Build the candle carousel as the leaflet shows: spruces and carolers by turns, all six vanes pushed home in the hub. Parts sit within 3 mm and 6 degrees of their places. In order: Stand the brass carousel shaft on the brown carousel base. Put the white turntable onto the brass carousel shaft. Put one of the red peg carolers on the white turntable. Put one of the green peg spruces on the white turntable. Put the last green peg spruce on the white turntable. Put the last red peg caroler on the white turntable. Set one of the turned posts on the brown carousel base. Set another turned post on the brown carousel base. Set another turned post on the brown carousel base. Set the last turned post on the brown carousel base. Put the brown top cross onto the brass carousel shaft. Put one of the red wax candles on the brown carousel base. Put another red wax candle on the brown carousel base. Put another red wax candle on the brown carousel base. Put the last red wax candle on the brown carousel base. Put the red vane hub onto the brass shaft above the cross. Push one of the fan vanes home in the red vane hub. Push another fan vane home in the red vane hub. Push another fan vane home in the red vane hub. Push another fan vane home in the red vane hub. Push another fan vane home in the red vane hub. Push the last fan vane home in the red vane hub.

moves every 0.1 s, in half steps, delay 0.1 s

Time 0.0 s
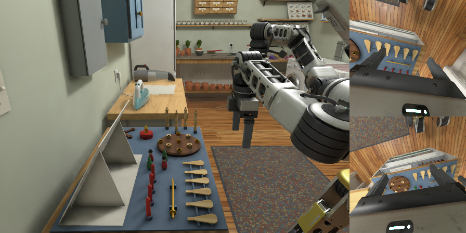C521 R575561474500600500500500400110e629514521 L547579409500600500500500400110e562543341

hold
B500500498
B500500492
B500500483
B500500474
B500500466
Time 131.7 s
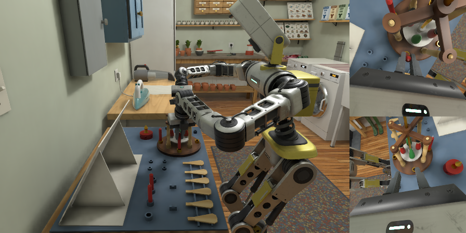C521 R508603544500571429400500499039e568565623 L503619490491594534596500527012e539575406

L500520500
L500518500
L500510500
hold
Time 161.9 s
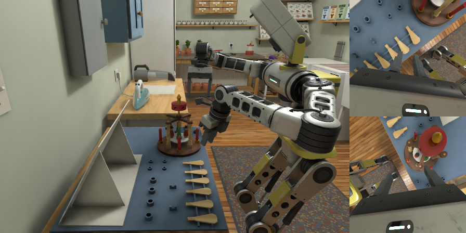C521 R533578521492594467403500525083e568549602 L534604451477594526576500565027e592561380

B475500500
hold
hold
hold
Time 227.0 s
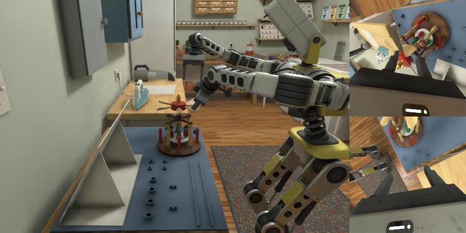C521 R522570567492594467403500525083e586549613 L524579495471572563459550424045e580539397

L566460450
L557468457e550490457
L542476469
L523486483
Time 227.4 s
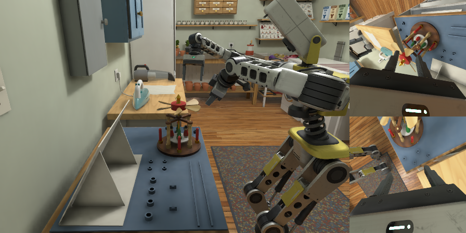C521 R523570567492594467403500525083e586549613 L537571485471572563459550424045e591538387

L509494493
hold
hold
hold
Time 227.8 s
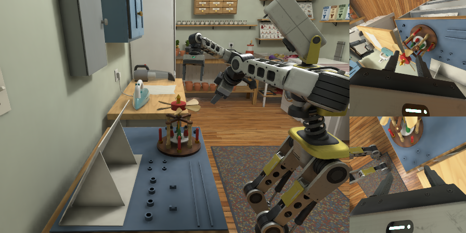C521 R522569567492594467403500525083e586549613 L539569483471572563459550424045e592538387

hold
hold
hold
hold
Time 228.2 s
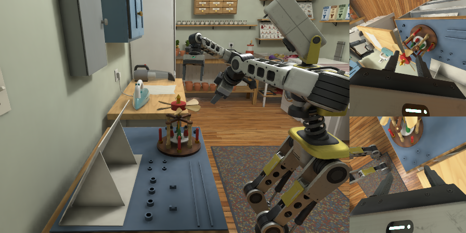C521 R522569567492594467403500525083e586549613 L539569483471572563459550424045e592538387

hold
hold
hold
hold
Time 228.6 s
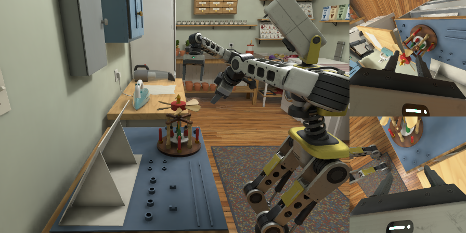C521 R522569567492594467403500525083e586549613 L539569483471572563459551424045e592538387

done
